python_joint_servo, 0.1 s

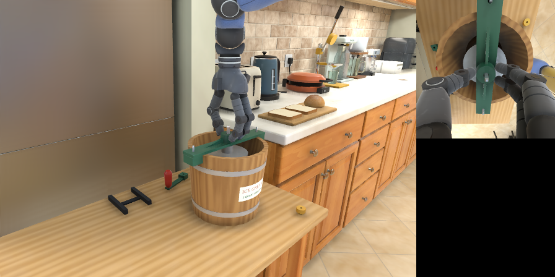R joints -2 132 -15 104 -64 38 -47, 532 -739 245, -3 2 -100, -90 44 4, 39, tips 0 -32 176, 15 29 178, -15 30 178. Torso joints 492. Base. Camera 290 38 513, 34 -88 -34, -93 -37 2
arm.servo_j([-0.034, 2.309, -0.260, 1.807, -1.112, 0.666, -0.819])
arm.gripper.move(0.039)
arm.move_thumb(0.000, -0.032, 0.176)
arm.move_index(0.015, 0.029, 0.178)
arm.move_middle(-0.015, 0.030, 0.178)
torso.move(0.492)
base.move(0.000, 0.000, 0.000)

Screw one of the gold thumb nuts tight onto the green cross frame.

arm.servo_j([-0.022, 2.343, -0.255, 1.786, -1.134, 0.711, -0.844])
arm.gripper.move(0.051)
arm.move_thumb(0.000, -0.038, 0.176)
arm.move_index(0.015, 0.036, 0.178)
arm.move_middle(-0.015, 0.036, 0.178)
